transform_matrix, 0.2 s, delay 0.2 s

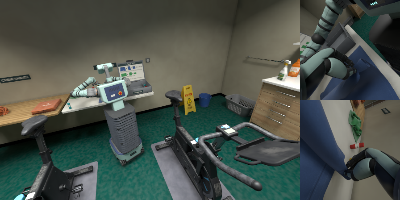R 727 -117 88, 38 -19 -91, 54 84 5, 0, tips 11 34 103, 18 47 105, 2 47 105. L 359 44 176, 0 0 -100, 23 97 0, 0, tips 15 -37 103, 18 -49 106, 3 -42 104. Base. Camera -1423 458 822, 73 -51 -46, -60 -80 -8
right matrix: -0.753 0.539 0.379 0.727 0.506 0.841 -0.190 -0.117 -0.421 0.049 -0.906 0.088; gripper: 0.000; thumb: 0.011 0.034 0.103; index: 0.018 0.047 0.105; middle: 0.002 0.047 0.105
left matrix: -0.973 0.232 -0.004 0.359 0.232 0.973 0.003 0.044 0.004 0.002 -1.000 0.176; gripper: 0.000; thumb: 0.015 -0.037 0.103; index: 0.018 -0.049 0.106; middle: 0.003 -0.042 0.104
base: 0.000 0.000 0.000

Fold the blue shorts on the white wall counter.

right matrix: -0.753 0.539 0.377 0.728 0.504 0.841 -0.196 -0.112 -0.423 0.043 -0.905 0.087; thumb: 0.017 0.063 0.087; index: 0.016 0.025 0.094; middle: 0.004 0.035 0.099
left matrix: -0.973 0.231 -0.005 0.361 0.231 0.973 -0.003 0.050 0.005 -0.004 -1.000 0.176; thumb: 0.017 -0.064 0.087; index: 0.016 -0.025 0.093; middle: 0.004 -0.033 0.099
base: -0.005 -0.010 0.000
